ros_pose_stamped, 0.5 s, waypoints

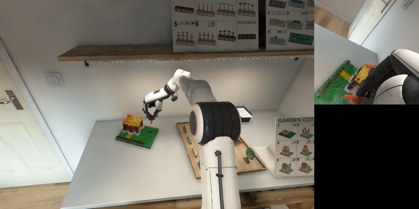R 722 117 170, 1 7 -100, 30 95 7, 0, tips 21 59 176, 34 77 177, 9 77 178, -14 61 79, -31 60 72. Base. Camera 31 148 705, 84 -7 -54, -9 -100 0
pose: {position: {x: 0.7217, y: 0.1173, z: 0.1696}, orientation: {x: 0.154, y: 0.987, z: 0.035, w: 0.001}}
gripper: {position: 0.0000}
thumb: {thumb_x: 0.0207, thumb_y: 0.0586, thumb_z: 0.1764}
index: {index_x: 0.0337, index_y: 0.0765, index_z: 0.1775}
middle: {middle_x: 0.0094, middle_y: 0.0769, middle_z: 0.1777}
ring: {ring_x: -0.0140, ring_y: 0.0612, ring_z: 0.0794}
little: {little_x: -0.0312, little_y: 0.0595, little_z: 0.0723}
base: {forward: 0.0000, left: 0.0000, turn_left: 0.000}

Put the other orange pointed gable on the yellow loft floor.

pose: {position: {x: 0.7697, y: 0.2054, z: 0.1796}, orientation: {x: 0.197, y: 0.980, z: 0.039, w: 0.013}}
thumb: {thumb_x: 0.0225, thumb_y: 0.0857, thumb_z: 0.1653}
index: {index_x: 0.0305, index_y: 0.0630, index_z: 0.1718}
middle: {middle_x: 0.0078, middle_y: 0.0620, middle_z: 0.1698}
ring: {ring_x: -0.0142, ring_y: 0.0616, ring_z: 0.0791}
little: {little_x: -0.0306, little_y: 0.0595, little_z: 0.0724}
